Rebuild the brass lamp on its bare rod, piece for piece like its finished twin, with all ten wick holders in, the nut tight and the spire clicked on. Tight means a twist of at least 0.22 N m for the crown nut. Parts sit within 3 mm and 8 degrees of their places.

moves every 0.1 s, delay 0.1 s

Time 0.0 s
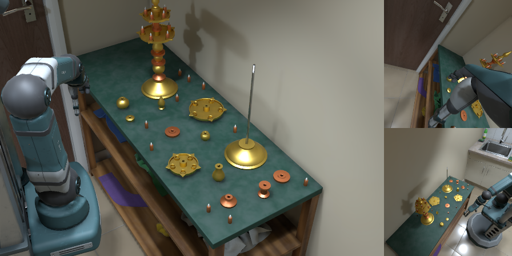C540 R411755583499600500503500600096t515488623i521606624m504606625e412668473

hold
Rm500498500
Ri498500500m500481499
Ri496500500m500456485
Ri495500500m501444462
Rm502457456
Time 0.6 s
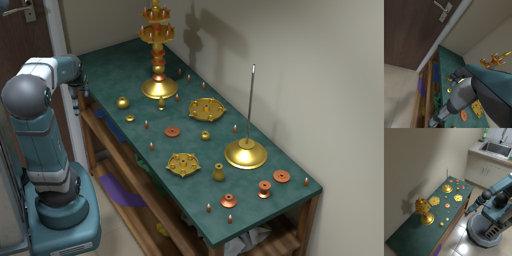C540 R411755583500600500503500600087t515488623i519605624m504574618e412668473

Ri498500500m502480467
Rm501495486
Rm501498493
Rt500501500i499499500m500500495
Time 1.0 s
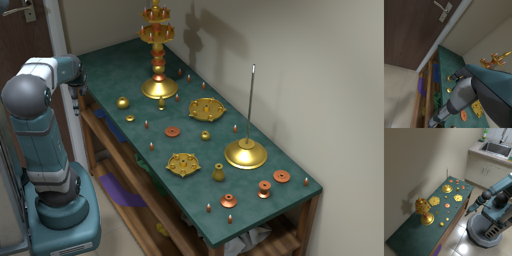C540 R411755583500600500503500600071t515488623i516605624m506543579e412668473

R505503500498502501500t500511501i499489501
R512508500495506502500t500514501
R519513499492510503500t500515501i500485501
R525516497489512504500t500513500i500487500
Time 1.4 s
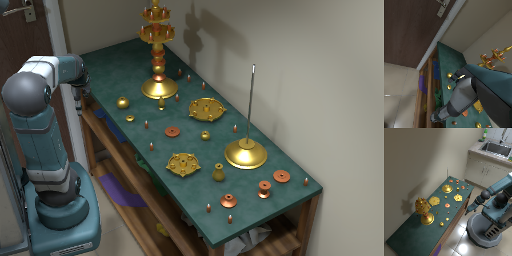C540 R414757583497600495509505599055t515499624i515595625m506544574e412667475

R530517494489514504500t500513500i500487500
R533517490490516504500t500513500i500488500
R534515486492517504500t500506500i500495500
R534514482494518504500t501518498i502483498m500500497
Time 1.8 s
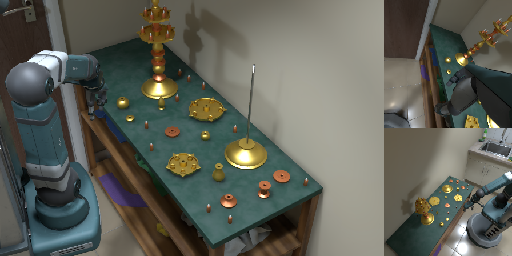C540 R425764580488598482529521593032t515514624i515579625m506544574e412667483

R534513479495519504500t500502500i500497500m500500501
R534512476496519504500t500498500m500500501
R534511474497519503500t499495501
R533509473498519503500
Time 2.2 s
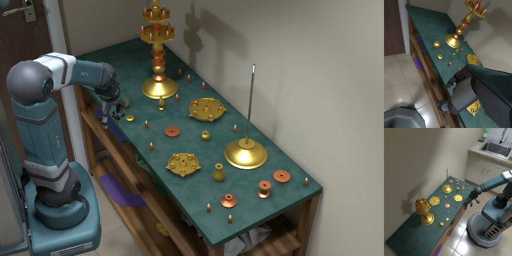C540 R437769571476595480551530581025t515518624i515574625m506543574e411666484

R532509473499519503500
R532509473499519502500t500501500
R532509472499519502500
R531508472499519502500
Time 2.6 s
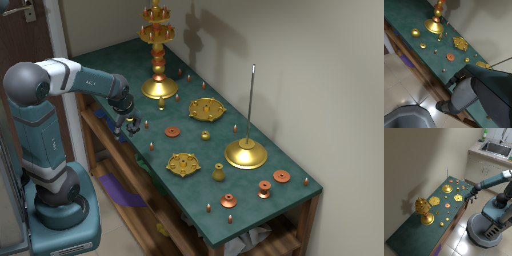C540 R449773561467594486570534563026t515518625i515575625m506544574e410667483

R530508472499519503500
R530508472499519502500
R530509472500519502500
R529508472500519502500
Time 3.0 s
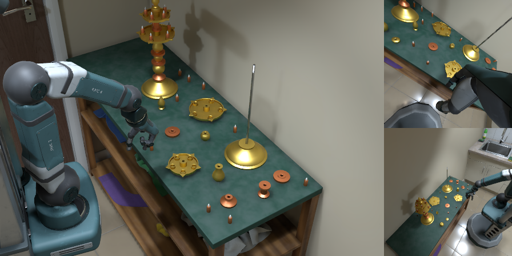C540 R460776551461592496583537541026t515518625i515575625m506544574e409667484

R526507474500518502500
R522506478500515502500
R516504484500509501500
hold
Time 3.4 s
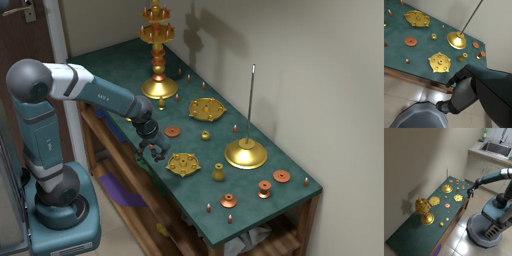C540 R469779542458590505589541520026t515518625i515575625m506544574e411666486

hold
R501500498500500500500
hold
R501500499 B500500502
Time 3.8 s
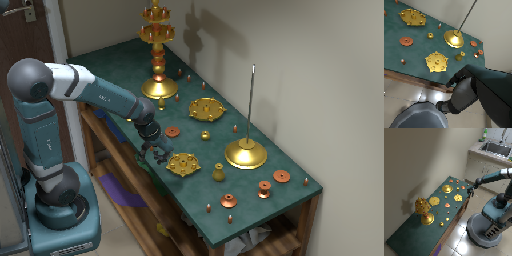C540 R470779541458591506590540518026t515518625i515575625m506544574e411666486

B500500509
B500500518
B500500528
B500500537
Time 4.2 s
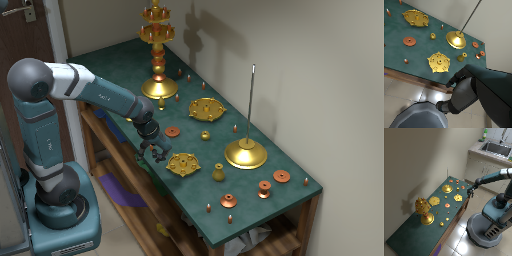C540 R468779543458591504589540521026t515518625i515575625m506544574e411666487

R499500501 B500500545
B500500552
B500500559
B500500566
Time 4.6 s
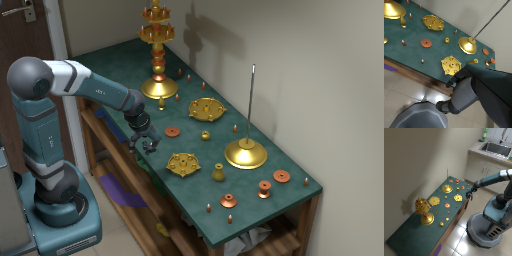C540 R460779551458591499586540532026t515518625i515575625m506544574e410666488

B500500571
B500500576
B500500579
B500500582
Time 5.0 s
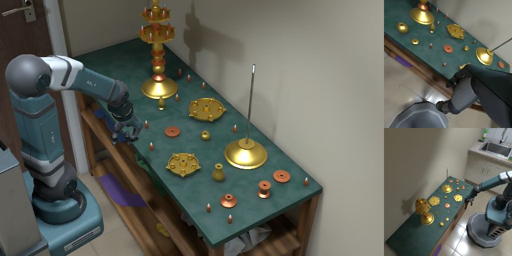C540 R443779564459591489576540551026t515518625i515575625m506544574e409666491

B500500583
B500500585
B500500585
B500500583
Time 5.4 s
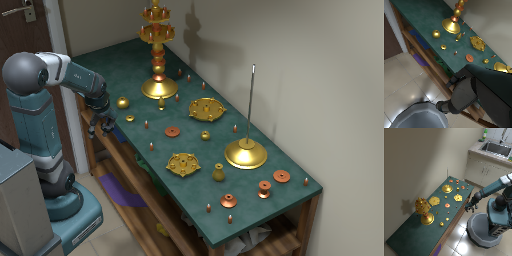C540 R421779572463591480561540568026t515518625i515575625m506544574e407666493

B500500580
B500500577
B500500572
B500500567
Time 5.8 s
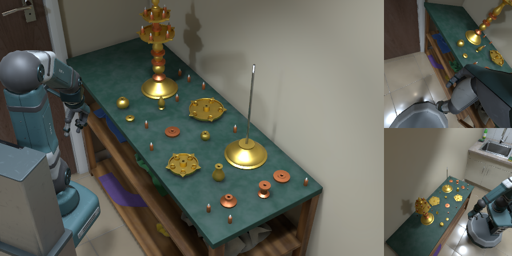C540 R400779575468591472544540580026t515518625i515575625m506544574e404666495

B500500561
B500500554
B500500547
B500500539
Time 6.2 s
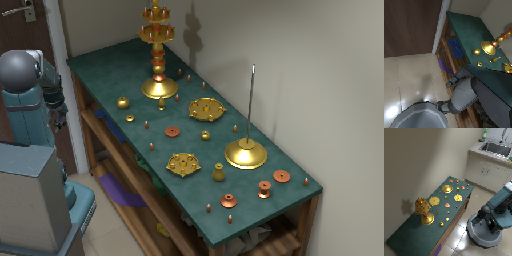C540 R384779574474591467530540587026t515518625i515575625m506544574e401666496

B500500530
R501500500 B500500520
B500500511
B503500504
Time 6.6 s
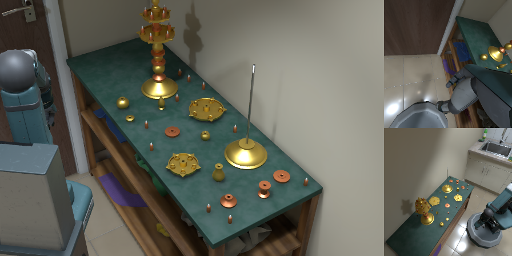C540 R377779572476591465523540589026t515518625i515575625m506544574e400666496

B515500500
R500500501 B531500499
B544500500
B549500500
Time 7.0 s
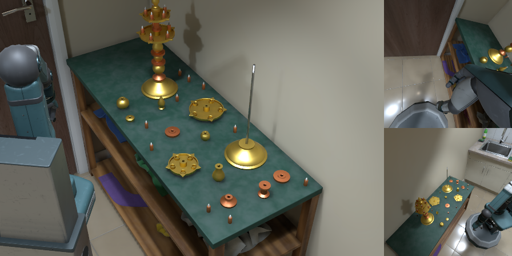C540 R378779581477591465522540589026t515518625i515575625m506544574e401666502

B546500500
B534500500
B518500500
B504500496
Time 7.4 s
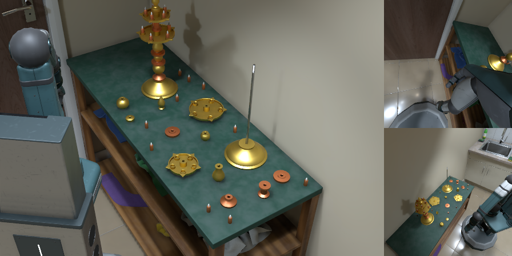C540 R379780597477590464522541589026t515518625i515575625m506544574e403666520

B499500487
B499500476
R501500501 B500500465
B500500456
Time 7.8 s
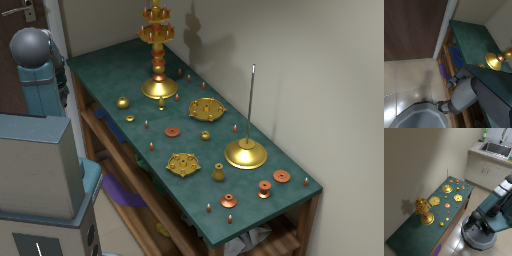C540 R384779599475591466526540588026t515518625i515575625m506544574e403666521

B500500447
B500500438
R501500500 B500500431
R501500500 B500500426
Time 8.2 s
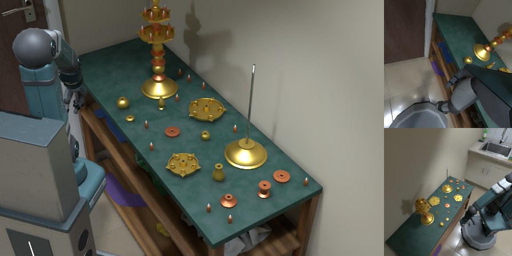C540 R399779600470591470540540582026t515518625i515575625m506544574e405666521

B500500422
B500500419
B500500418
R501500500500501500500 B500500418
